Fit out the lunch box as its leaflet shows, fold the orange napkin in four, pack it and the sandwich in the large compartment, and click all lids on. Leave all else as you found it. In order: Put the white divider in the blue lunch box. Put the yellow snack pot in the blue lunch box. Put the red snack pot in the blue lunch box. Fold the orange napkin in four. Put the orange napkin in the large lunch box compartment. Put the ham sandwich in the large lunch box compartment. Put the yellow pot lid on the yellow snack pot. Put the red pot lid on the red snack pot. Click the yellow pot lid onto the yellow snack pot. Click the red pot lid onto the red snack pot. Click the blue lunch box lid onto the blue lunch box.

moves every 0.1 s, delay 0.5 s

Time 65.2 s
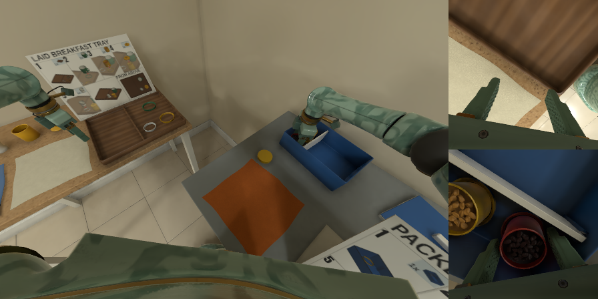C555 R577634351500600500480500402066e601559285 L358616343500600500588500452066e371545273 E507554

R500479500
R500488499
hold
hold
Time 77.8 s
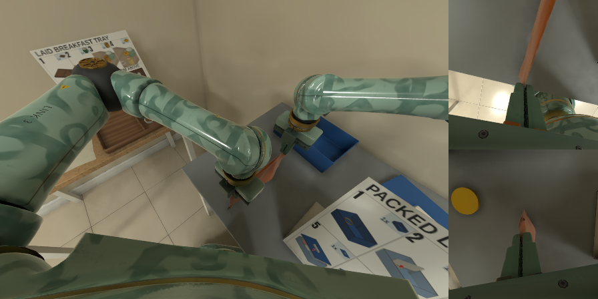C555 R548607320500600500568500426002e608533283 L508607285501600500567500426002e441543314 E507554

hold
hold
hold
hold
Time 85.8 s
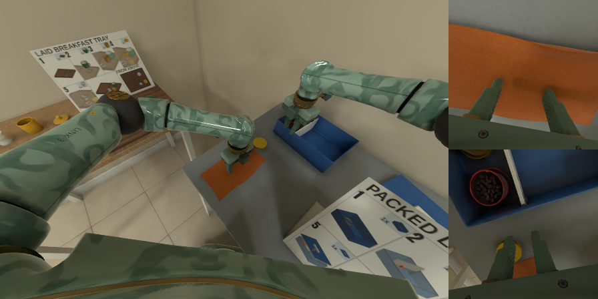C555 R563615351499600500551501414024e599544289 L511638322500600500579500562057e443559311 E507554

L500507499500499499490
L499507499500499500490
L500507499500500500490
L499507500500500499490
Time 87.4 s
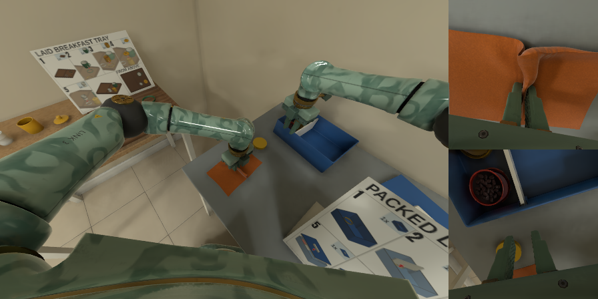C555 R563615351499600500551501414024e599544289 L511640323499600500578500563003e444561311 E507554

hold
L500482500
L500465500
L500454499
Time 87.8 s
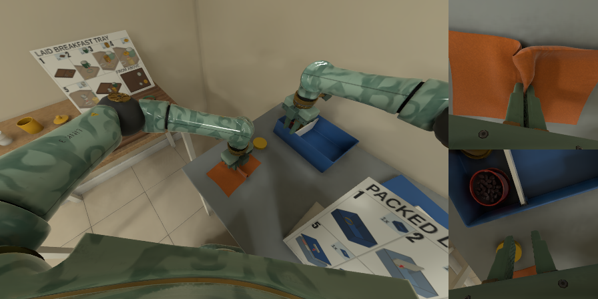C555 R563615351499600500551501414024e599544289 L511638322500600500578500563002e443560311 E507554

L499448499
L499445499
L500446499e498467501
L500446499500500501500e500468500
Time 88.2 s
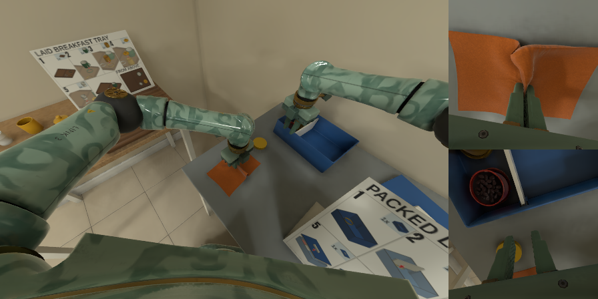C555 R563615351499600500551501414024e599544289 L511633322501600500578499563002e442558311 E507554

L498447500
L489452505499503501500
L479460511499506500500
L466477518500509500500
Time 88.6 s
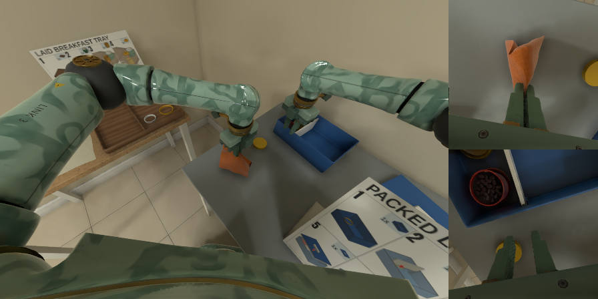C555 R563615351499600500551501414024e599544289 L511611322501600501578499563002e440543314 E507554

L459491522500511500500
L463500519500509501500
L473502514500507501500
L485501507
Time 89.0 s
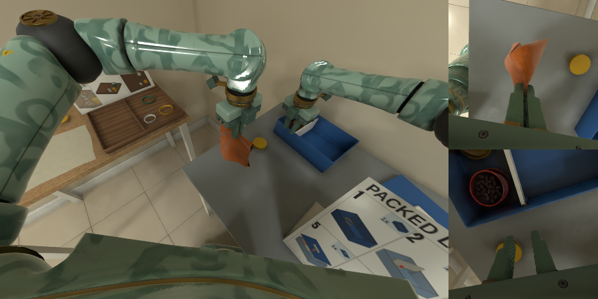C555 R563615351499600500551501414024e599544289 L506586325500600500580500560002e434526313 E507554

hold
L500500500
hold
hold
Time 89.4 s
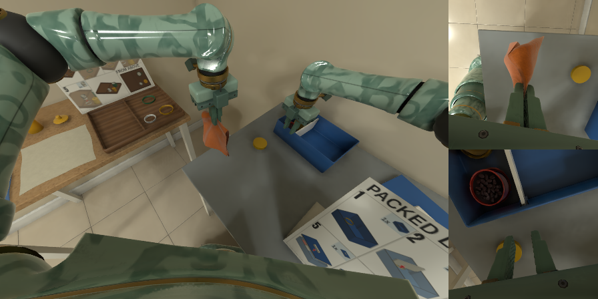C555 R563615351500600500551501414024e600544289 L492585332500600500587500549002e424527311 E507554

L500500499
hold
B500499496
B500497487
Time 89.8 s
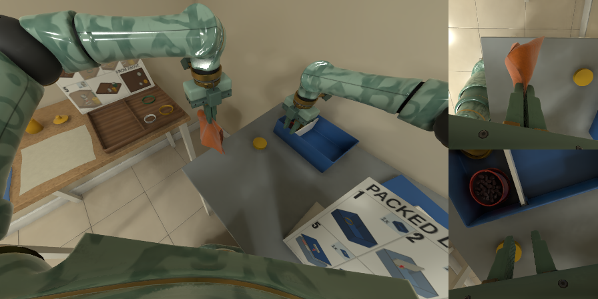C555 R563615351499600500551501414024e599544289 L489585334500600500588500547002e421528310 E507554

L501499499500501500500 B500494478
B500491469
B500489460
B500487452
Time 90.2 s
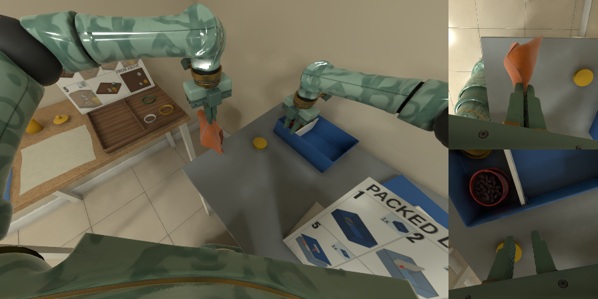C555 R563615351500600500551501414024e599544289 L489585334500600500588500547002e421528310 E507554

B499484444
B499483438
L501499499 B499482433
B499480429
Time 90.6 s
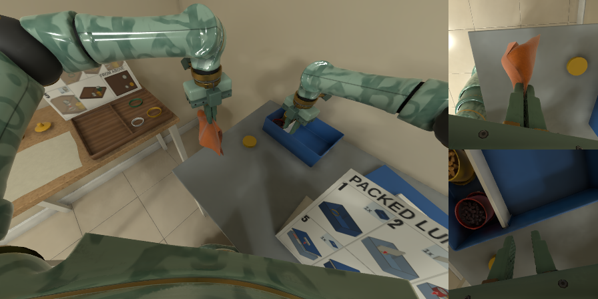C555 R563615351500600500551501414024e598544291 L489585333500600500589500546002e419528309 E507554

B499479424
B499479423
L500500499501500500500 B499479422
B499478422
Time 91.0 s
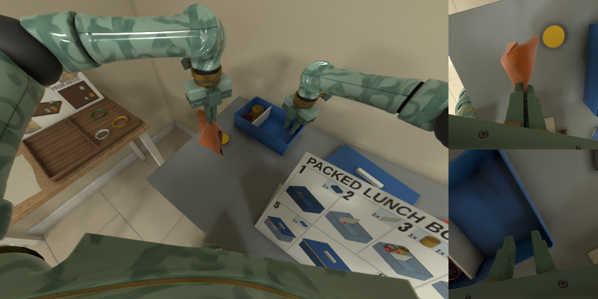C555 R563615351499600500551501414024e596544292 L489585334500600500589500546002e417528309 E507554

B499478422
B499480426
L500499498 B499481429
B499482434
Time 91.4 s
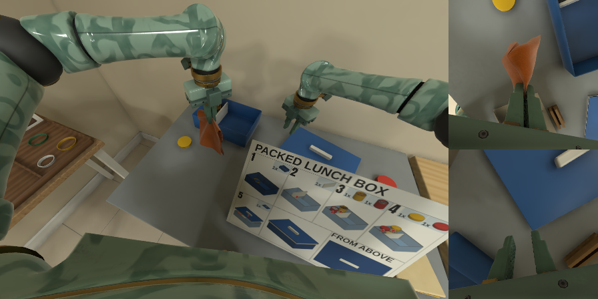C555 R563615351499600500551501414024e596544292 L489585334500600500589500546002e416528308 E507554

B499483440
B499485446
B500487453
B500489461
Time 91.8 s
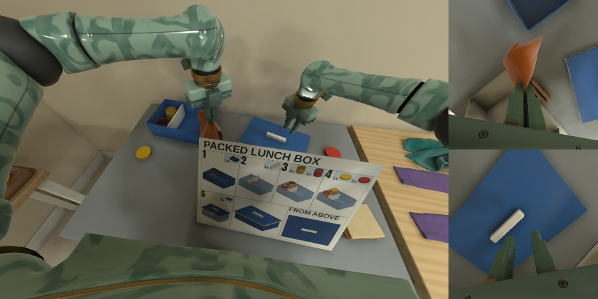C555 R563615351499600500551501414024e596544292 L489585334500600500589500546002e416528308 E507554

B500492469
B500495479
B500497489
hold
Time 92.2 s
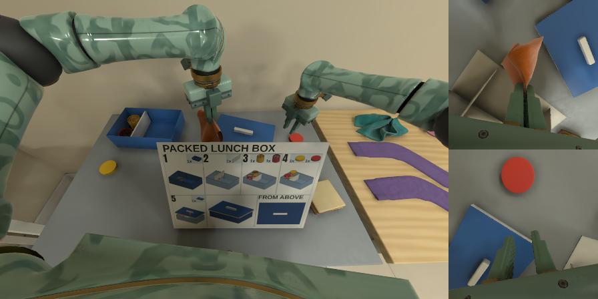C555 R563615351499600500551501414024e597544291 L489585333500600500589500546002e418528309 E507554

hold
hold
hold
hold
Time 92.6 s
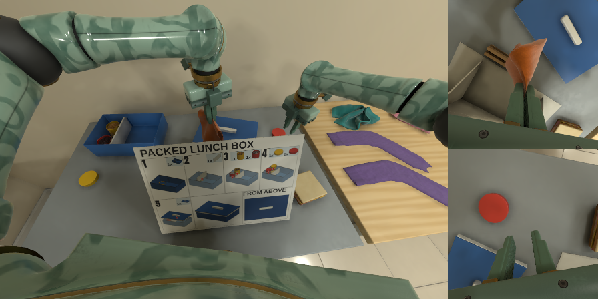C555 R563615351499600500551501414024e599544290 L489585334500600500589500546002e420528310 E507554

hold
hold
hold
hold
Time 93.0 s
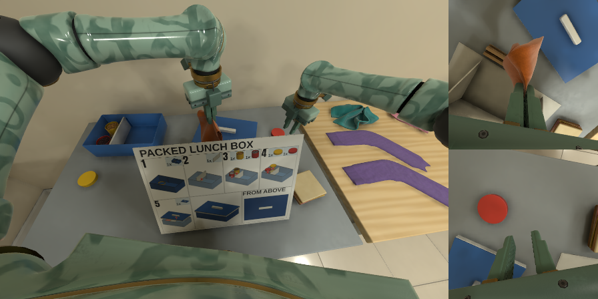C555 R563615351500600500551501414024e599544289 L489585334500600500589500546002e420528310 E507554

hold
hold
hold
R503500485500501500521 L486500506500503500500
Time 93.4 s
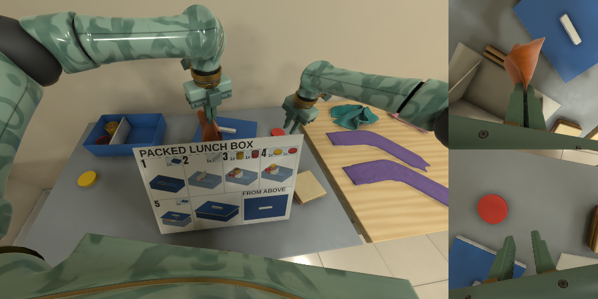C555 R563615351500600500551501414024e599544289 L489585334500600500589500546002e420528310 E507554

R506501469500503500540 L472501514500507500500
R508500458500504499532 L462501518500509500500
R509500452499505500525 L457502521500511500500
R510502451499505500500 L456502522500511500500
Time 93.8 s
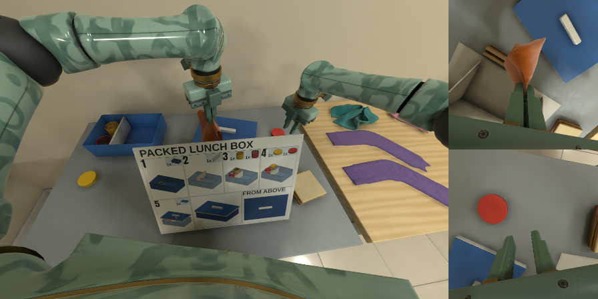C555 R563615351500600500551501414024e599544289 L489585334500600500589500546002e420528310 E507554

R510503451500505500521 L455502523500511500500
R509505450499505500500 L455502523501511501500
R509508450499505500500 L455502523501511501500
R509514453499505500500e520502472 L456502523501511501500
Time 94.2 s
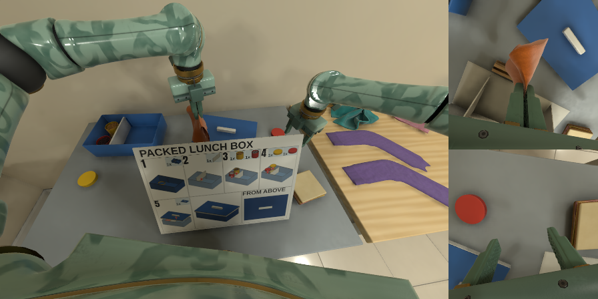C555 R566616337500600501547500412081e608542283 L476586340500600500593500536002e412531308 E507554

R508519460499505501500 L459502521500510500500
R506522473 L466502517500508500500
R503521485499502500500 L475501512501506500500
R501513494 L487500507
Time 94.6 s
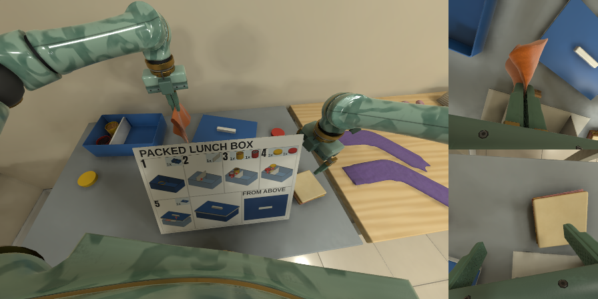C555 R570617315500600501540500408110e621541270 L456587350500600500598500520002e402535304 E507554

R500504498 L496500502500501501500
hold
hold
hold
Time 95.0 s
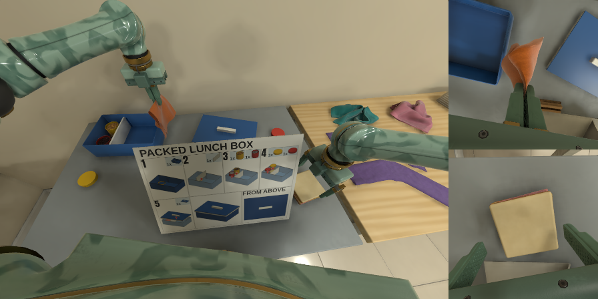C555 R574627300500600500534500406110e628545260 L438588359501600500600499505002e396538300 E507554

hold
L501499500
hold
hold
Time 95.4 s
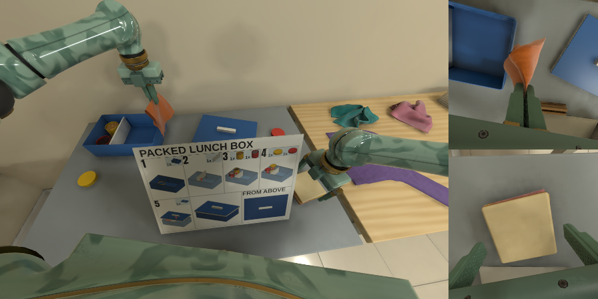C555 R574628300500600500534500406110e628546260 L437588360500600500600500504002e396538300 E507554

L500499500
hold
hold
hold
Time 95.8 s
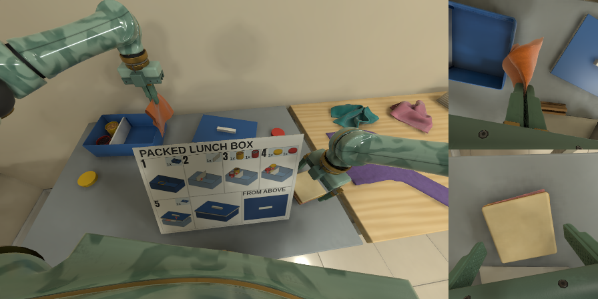C555 R574628300500600500534500406110e628546260 L437588360500600500600500504002e396538300 E507554

hold
hold
hold
hold
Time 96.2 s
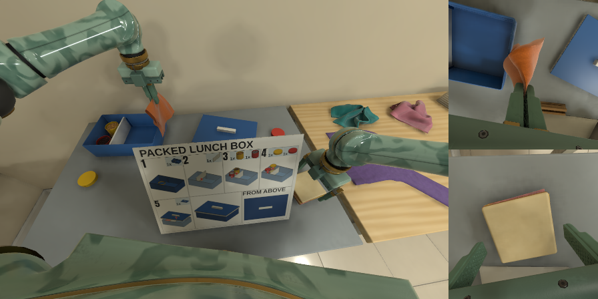C555 R574628300500600500534500406110e628546260 L437588360500600500600500504002e396538300 E507554

hold
R500508500 L499513499
R500517501 L497527499
R500520501 L494535500
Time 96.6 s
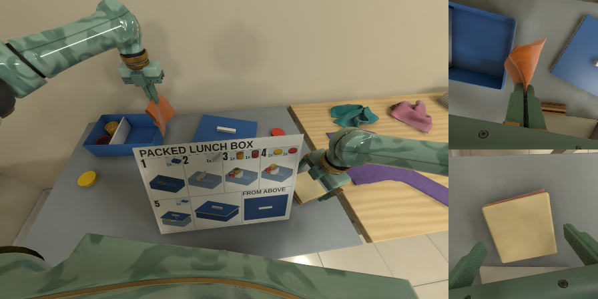C555 R574628300500600500534500406110e628546260 L437588360500600500600500504002e396538300 E507554

R500520500501500500500 L491537500501500499500
R500517500 L484531499
R500514500 L476523498
R500508500 L470518498
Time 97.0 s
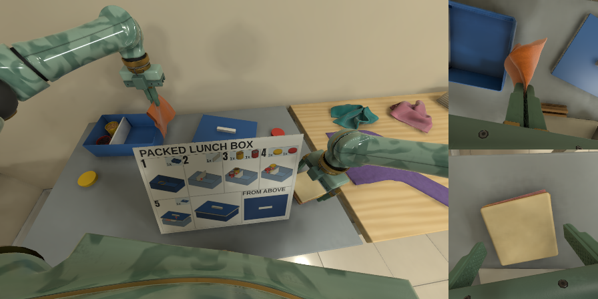C555 R573631300500600500534500406110e628547260 L437592360500600500600500504002e396540301 E507554

L469514498
L470515499
L471517499
L474518499
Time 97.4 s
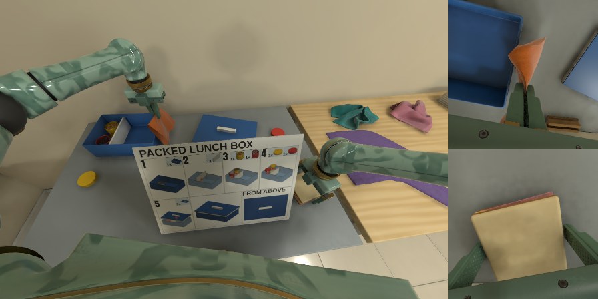C555 R574639300500600500534500406110e626551261 L431607360501600500600499504002e394547298 E507554

L476519499
L478520499
L479521499
L479522498
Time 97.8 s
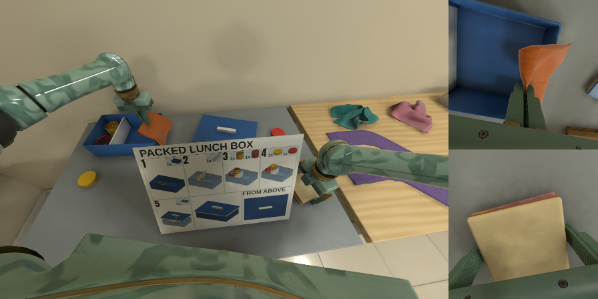C555 R573640300500600500534500406110e626552262 L418615359501600500600499504002e388551293 E507554

L479521499
L481520499
L483518499
L487512499
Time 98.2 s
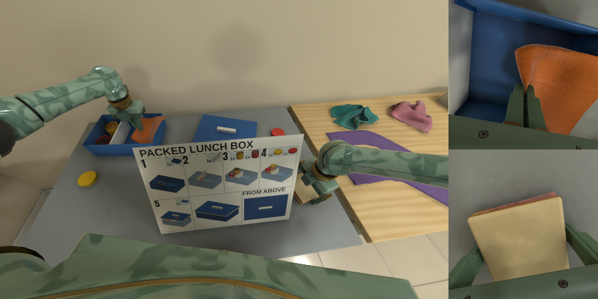C555 R574640300500600500534500406110e626552262 L407624359501600500600499504002e386554290 E507554

L491507500500500500516
L492504499
L492501499
L491499500
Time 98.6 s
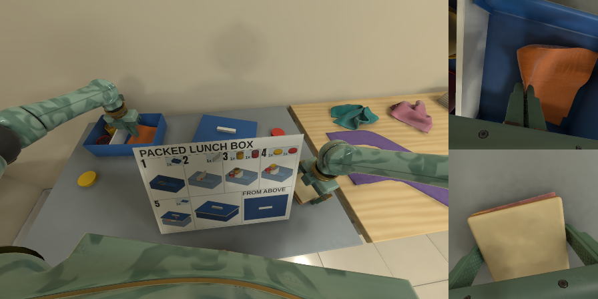C555 R574640300500600500534500406110e626552262 L398633358501600500600499504002e386558289 E507554

L492499500
L495499499
L497498499
hold
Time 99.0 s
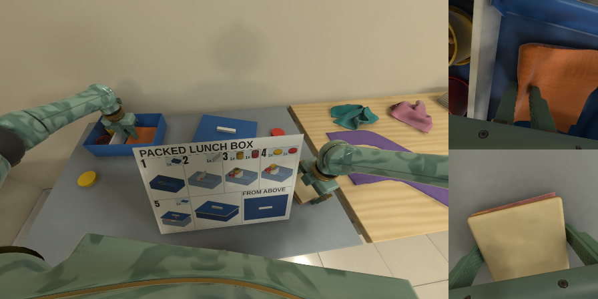C555 R574640300500600500534500406110e626552262 L394636358501600500600499504018e386560289 E507554

L499498500
hold
hold
R500500499500500500477
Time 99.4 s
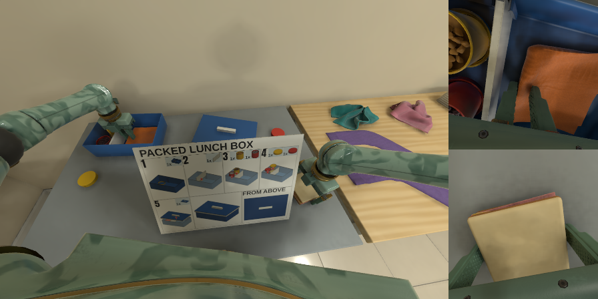C555 R574640300500600500534500406110e626552262 L391636358501600500600499504018e386560288 E507554

hold
hold
hold
R500500500
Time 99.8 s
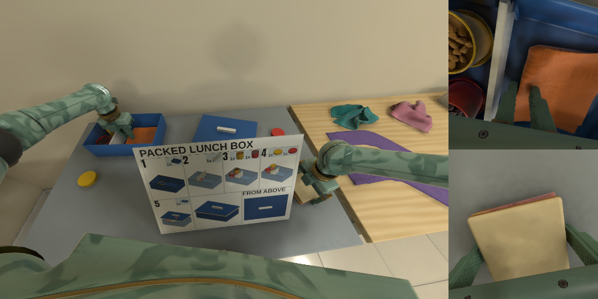C555 R574640300500600500534500406110e626552262 L391636358501600500600499504018e386560288 E507554

hold
hold
hold
R500484500 L500487500
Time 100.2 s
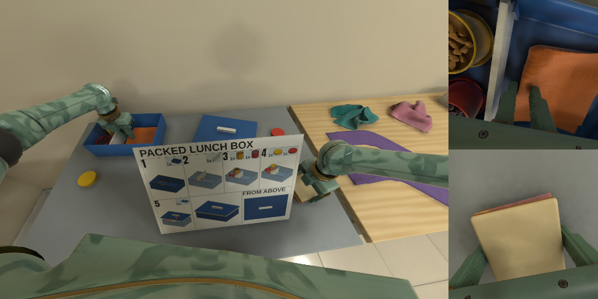C555 R574640300500600500534500406092e626552262 L391636358501600500600499504018e386560288 E507554

R500468502500499500500 L500473500
R499459508500497500500 L500465499
R499456517500495500500 L500463498
R499461529500491500500 L500468499
R499470540500488500500e488484520 L500477500
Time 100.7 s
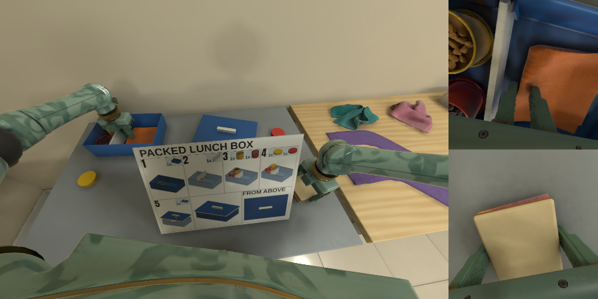C555 R574640300500600500534500406089e626552262 L391636358501600500600499504018e386560288 E507554

R499482546500487500500 L500488500
R499490549500487499500
R499495550500487499500
R500497550501487500500
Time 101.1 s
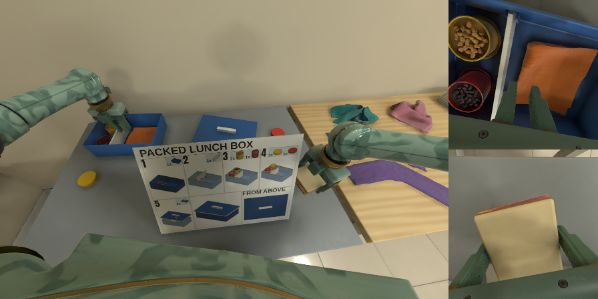C555 R574624305500600500538500407089e627544262 L391622358501600500600499504018e382554286 E507554

R500499550501487500500
R500499548501487500500
R499499540501490500500
R500499529501493499500
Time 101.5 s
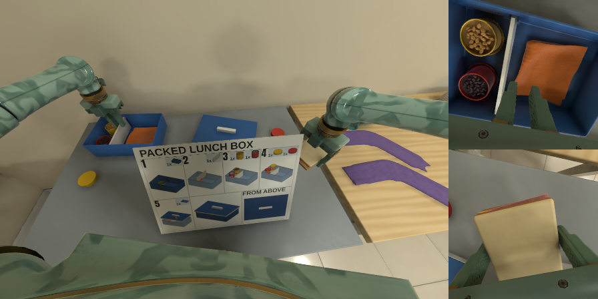C555 R573615324500600500555500417089e620541272 L391615358501600500600499504018e381552286 E507554

R501499514501496499500
R501500504
hold
hold
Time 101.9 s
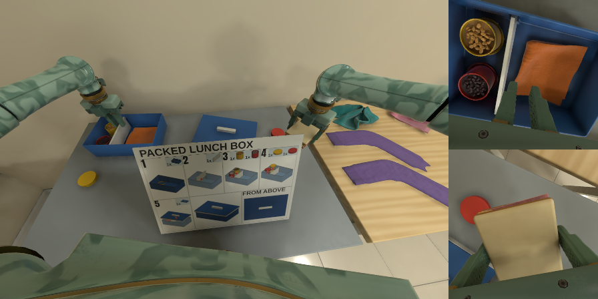C555 R572614346499600499571500429088e607544284 L391616358501600500600499504018e381552286 E507554

hold
hold
hold
R501500498
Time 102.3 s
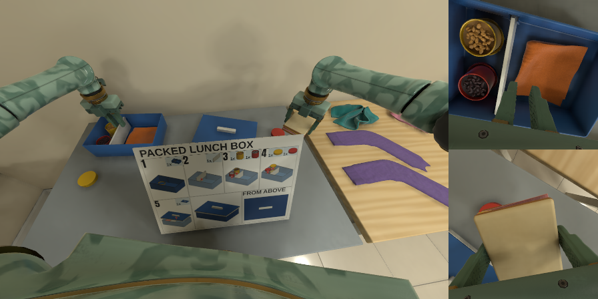C555 R572614354500600500576500435088e600545288 L391616358501600500600499504018e381552286 E507554

hold
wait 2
B500501502
B501504510
B501510521
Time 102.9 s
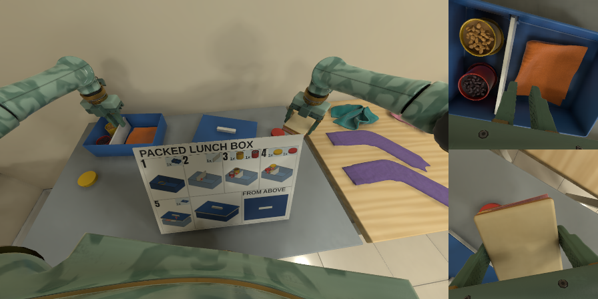C555 R572615354500600500576500434088e601546288 L391616358501600500600499504018e381552286 E507554

B502515533
B502519543
B502523552
B502527559
B503530567
